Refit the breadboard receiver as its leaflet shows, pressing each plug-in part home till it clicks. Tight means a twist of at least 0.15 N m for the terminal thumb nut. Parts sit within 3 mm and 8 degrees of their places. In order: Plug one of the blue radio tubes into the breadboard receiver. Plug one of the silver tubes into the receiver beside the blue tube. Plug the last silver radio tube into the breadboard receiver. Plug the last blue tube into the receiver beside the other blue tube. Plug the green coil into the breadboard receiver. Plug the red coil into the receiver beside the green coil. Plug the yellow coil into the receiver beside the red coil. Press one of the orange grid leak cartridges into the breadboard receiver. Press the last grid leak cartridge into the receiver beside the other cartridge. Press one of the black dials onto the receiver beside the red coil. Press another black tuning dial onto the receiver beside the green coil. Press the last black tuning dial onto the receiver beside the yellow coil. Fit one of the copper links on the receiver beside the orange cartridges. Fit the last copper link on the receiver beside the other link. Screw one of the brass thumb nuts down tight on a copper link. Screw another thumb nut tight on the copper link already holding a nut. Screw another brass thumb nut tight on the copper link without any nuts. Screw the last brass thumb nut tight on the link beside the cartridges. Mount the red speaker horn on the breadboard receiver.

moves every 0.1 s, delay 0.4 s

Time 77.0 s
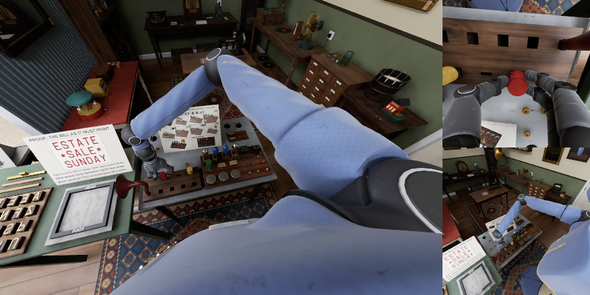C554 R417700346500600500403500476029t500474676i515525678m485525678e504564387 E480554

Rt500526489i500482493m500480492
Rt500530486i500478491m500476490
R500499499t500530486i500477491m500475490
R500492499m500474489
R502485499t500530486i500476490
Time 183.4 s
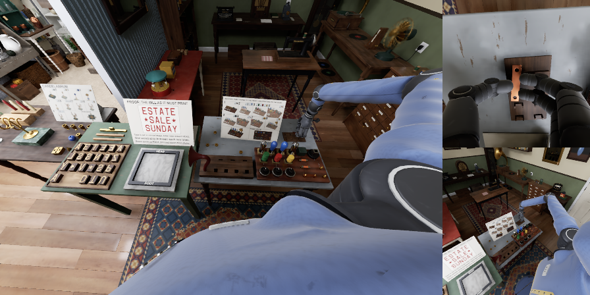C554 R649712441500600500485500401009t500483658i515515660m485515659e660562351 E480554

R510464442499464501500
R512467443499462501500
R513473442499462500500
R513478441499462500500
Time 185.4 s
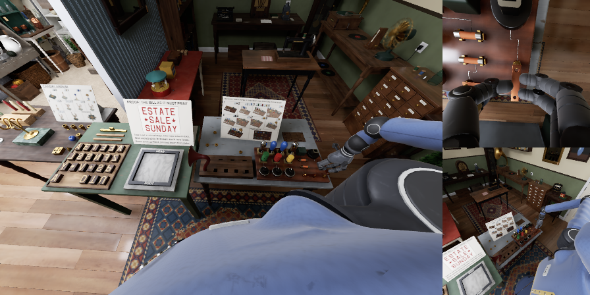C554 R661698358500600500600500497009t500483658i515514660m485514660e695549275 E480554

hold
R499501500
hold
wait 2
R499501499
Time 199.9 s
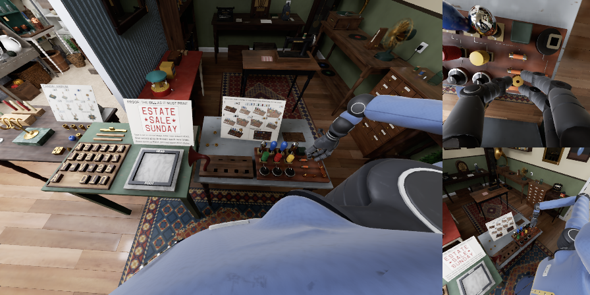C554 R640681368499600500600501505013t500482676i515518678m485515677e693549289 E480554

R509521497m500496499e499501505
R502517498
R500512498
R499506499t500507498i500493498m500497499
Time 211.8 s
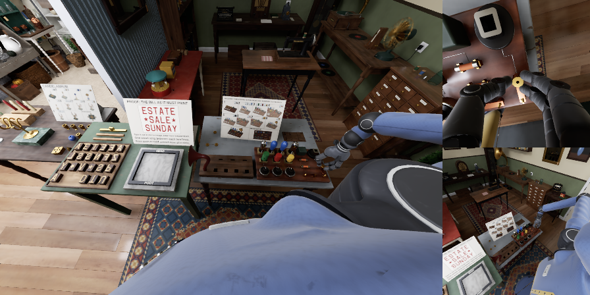C554 R660699365500600499591500458015t500480677i515517678m485517679e693547286 E480554

R500499500500550500500
R500499499500550500500
R500500499500550500500
R500500499500550499500
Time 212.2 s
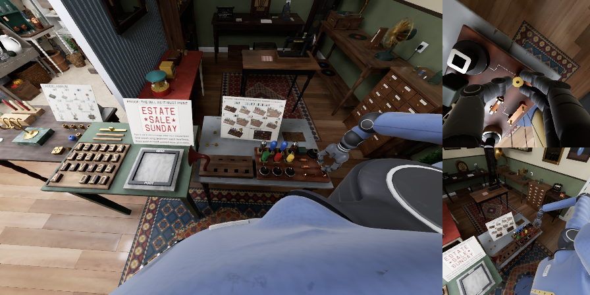C554 R660699366500600500539500408012t500482676i515516678m485517678e693547286 E480554

R500499499500550499500
R500499499500550500500
R500500498500551500500
R500500498500550500500
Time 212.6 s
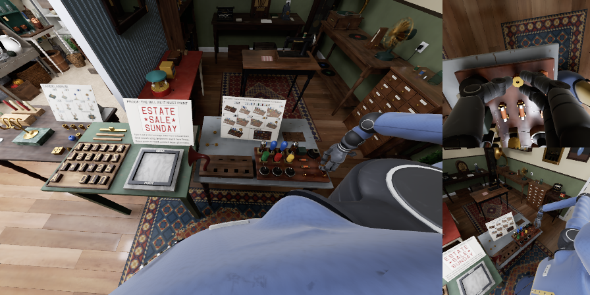C554 R661699366499600500467499406012t500482676i515516678m485516678e693546286 E480554

R499499498500550500500
R499499498500550500500
R499500498500550500500
R499500498500550499500
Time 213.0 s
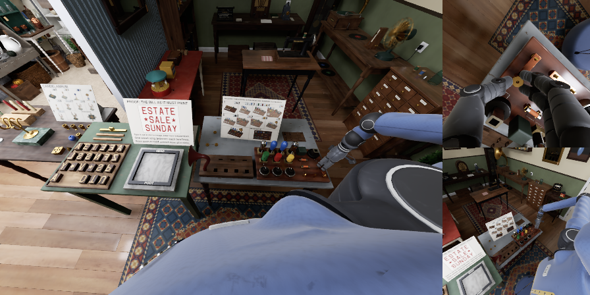C554 R661699365500600500412500453012t500481676i515516678m485516678e693546285 E480554

R499499498500550499500
R499499498500550500500
R499500498500550500500
R499500498500550500500
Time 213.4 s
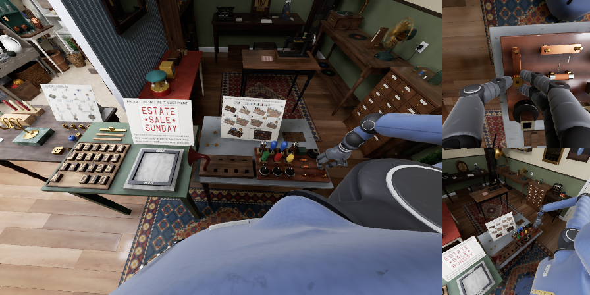C554 R661699365499600500403499524012t500481676i515516678m485516678e694546285 E480554

R499499498500550500500
R499499498500550500500
R499500498500550499500
R499500499500550499500
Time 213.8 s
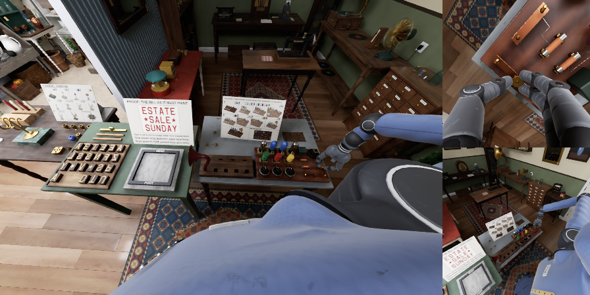C554 R661699364500600500445500583012t500481676i515516678m485516678e694546284 E480554

R499499499500550500500
R499499499500550500500e503545471
R499500499500550500500e501582452
R499497499500548500500
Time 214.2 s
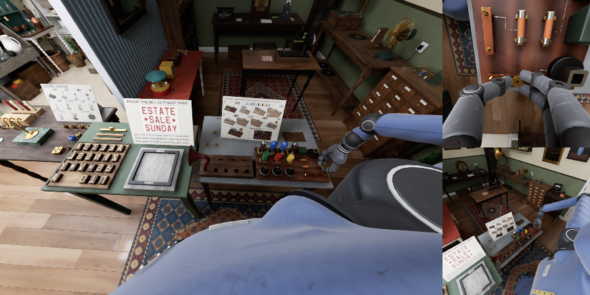C554 R661699364500600500515500599012t500481676i515516678m485516678e694547284 E480554

R497502499500543500500m500498499
Rt500503499i500498499
Ri500498500m500500501
Rt500503500m500499500
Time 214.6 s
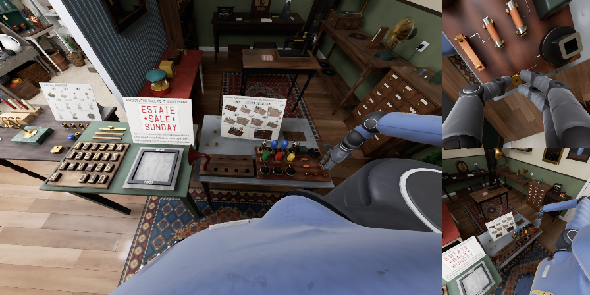C554 R662697364501600500558500581010t500482676i515515678m485512677e695551280 E480554

Rt500502500
hold
Rt500497501i500497500m500501500
Rt500496502i500499500m500503501
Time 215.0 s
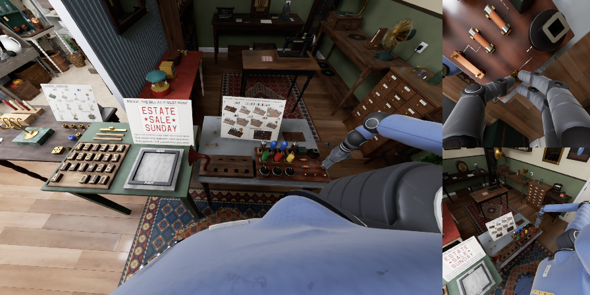C554 R662697365501600500580499561003t500487674i515513676m485511677e695563273 E480554

R496506501t500490503i500505501m500508502
Rt500484503i500511501m500514501
Rt500482504i500513502m500515501
Rt500482503i500512501
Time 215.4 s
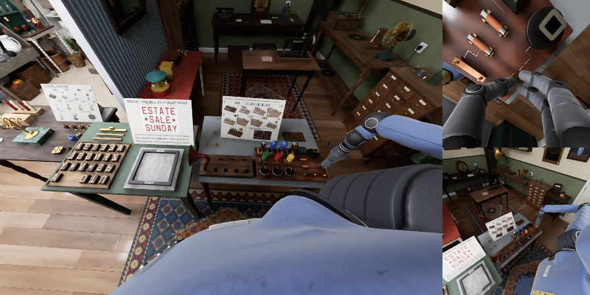C554 R662697365500600500583500556002t500489673i515514677m485511676e695567272 E480554

R499500499500500500500t500493501i500506500
R499499498500489500500t500498500i500502500
R499499498500469500500t500501500e500495503
R499500498500455500500
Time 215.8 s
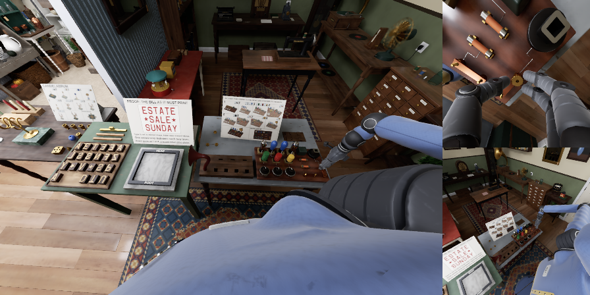C554 R661698364500600500583500556029t500474676i515525678m485525678e694567272 E480554

R500500499501450500500t500501500e500492504
R500500499500450500500
R500500499500451500500e501493502
R500500500500452500500
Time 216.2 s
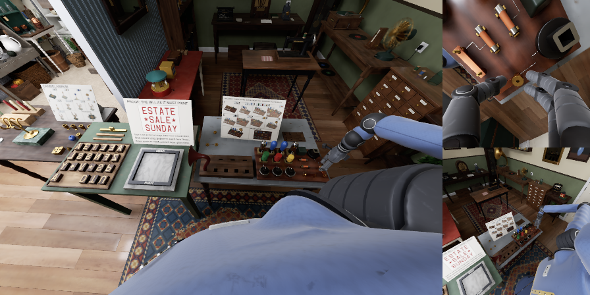C554 R661699364500600500563500578036t500470677i515529678m485528678e694567273 E480554

R500500499500451500500e500495504
R500500500500450500500
R500500500500450501500e500493505
R500500500500451501500
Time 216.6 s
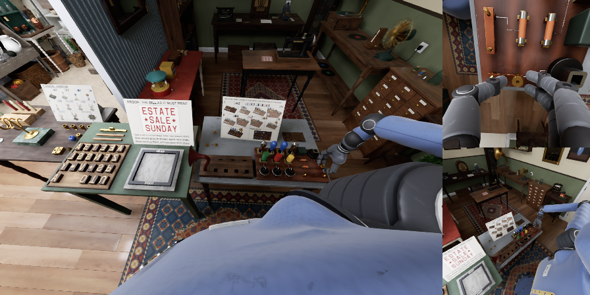C554 R661699364500600500495500600036t500470677i515528678m485528678e694563274 E480554

R500500500501453500500e500493504
R499500500501453500500e500494504
R499500500500451500500e500496504
R500500500500450500500
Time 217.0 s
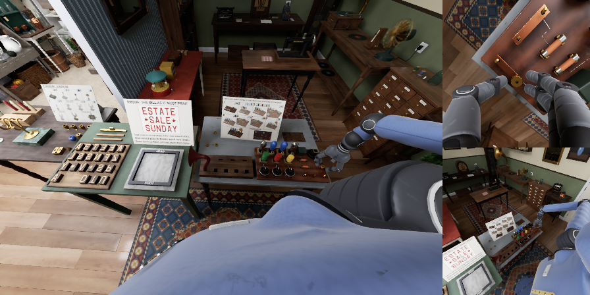C554 R661699365500600500429500571036t500470677i515528678m485528678e695560276 E480554

R499499501500450500500e500493506
R499500500500450500500
R499500500501450500500e499495506
R499500500501450500500e499497505
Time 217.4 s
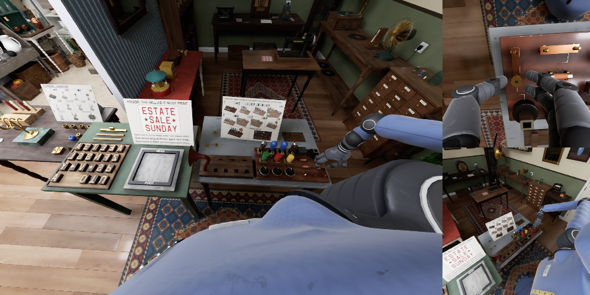C554 R661699365499600500400499507036t500470677i515528678m485528678e695557278 E480554

R498500500500450500500
R498500499500450500500e499497506
R498500499500450500500
R499500499501450500500
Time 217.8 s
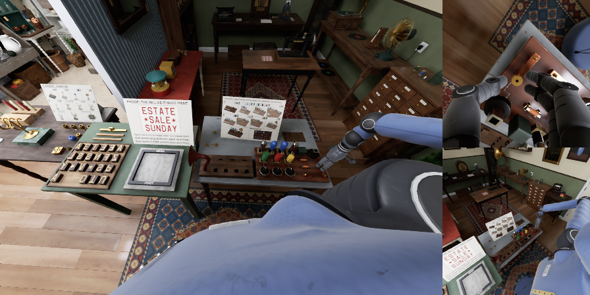C554 R661699365499600500421500438036t500470677i515528678m485528678e694554280 E480554

R498500499501450500500e499496504
R498499499500450500500
R498499499500450500500e499497505
R499500498500449500500
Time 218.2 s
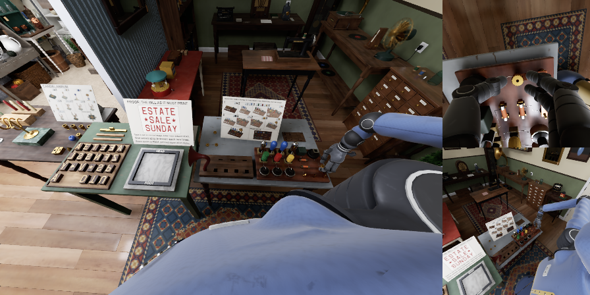C554 R660699366500600499484499401036t500470677i515528678m485528678e694552282 E480554

R499500498500450500500e500498500
R499500497500451500500
R499500498500452500500
R499500497500452500500e499496501
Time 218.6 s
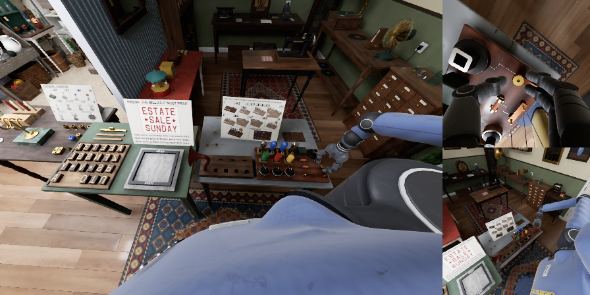C554 R660699366500600500555500417036t500470677i515528678m485528678e694550284 E480554

R499500497500452501500
R500500497500463501500
R500500498500481500500
hold
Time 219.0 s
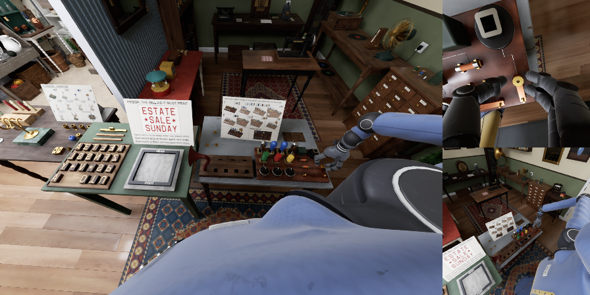C554 R660699365500600499597499474036t500470677i515528678m485528678e694548285 E480554

hold
R499501499501502500500t500504500i500495500m500496500
R500501499501503500500t500505500m500495500
Rt500505500i500495500m500495500
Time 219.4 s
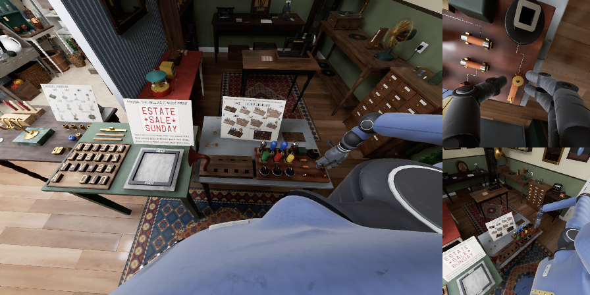C554 R660699365500600499598500518036t500470677i515528678m485528678e694547285 E480554

Rt500505500i500495500m500495500
Rt500505500i500495500m500495500
R499500499500503500500t500505500i500495500m500495500e501503500
R499500500500520500500t500505500i500495500m500495500e499504500
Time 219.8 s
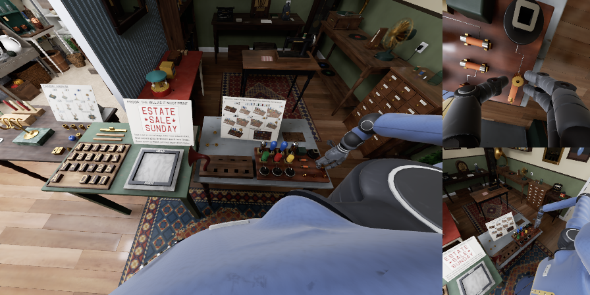C554 R660699365500600500599500515028t500474677i515525678m485525678e694547285 E480554

R499500500500539500500t500505500i500495500m500495500
R500500500500549500500t500502500i500495500m500495500e499505499
R500500500500550500500t500502499i500498499m500498499
R500500500500550500500t500505498i500497498m500496498
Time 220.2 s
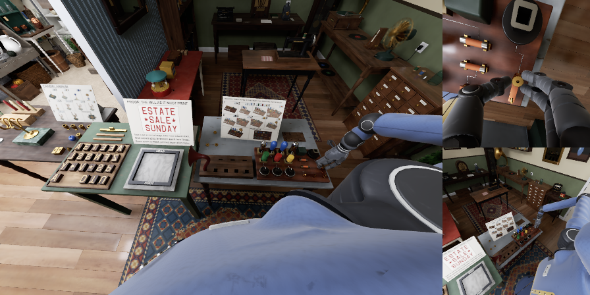C554 R660699365500600500599500510017t500480677i515519678m485519678e694547285 E480554

R499500500500550499500t500508497i500496498m500495498e500505499
R500500500500550499500t500507497m500495498
R500500500500550500500t500507497i500494498m500494498
R500500499500550500500e500505498
